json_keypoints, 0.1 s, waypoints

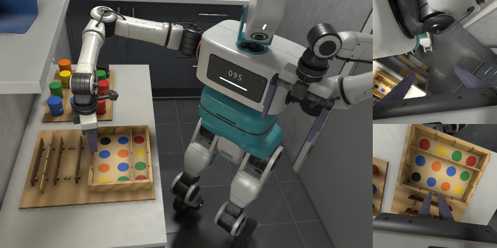R 486 -304 93, -1 0 -100, 58 81 0, 20. L 217 214 333, 0 0 -100, 0 100 0, 128. Base. Camera 933 326 911, -62 -38 -68, -59 80 9
{"right": {"points": [486.5, -304.3, 212.6, 473.9, -320.1, 92.6, 497.4, -287.4, 92.6]}, "left": {"points": [217.0, 214.7, 453.0, 217.2, 288.5, 332.9, 217.3, 140.5, 333.2]}, "base": [0.0, 0.0, 0.000]}

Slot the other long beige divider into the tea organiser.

{"right": {"points": [512.6, -329.9, 212.3, 495.3, -340.1, 92.3, 530.0, -319.7, 92.3]}, "left": {"points": [217.1, 214.5, 453.1, 217.2, 288.3, 333.0, 217.4, 140.3, 333.3]}, "base": [-0.5, 0.0, 0.000]}
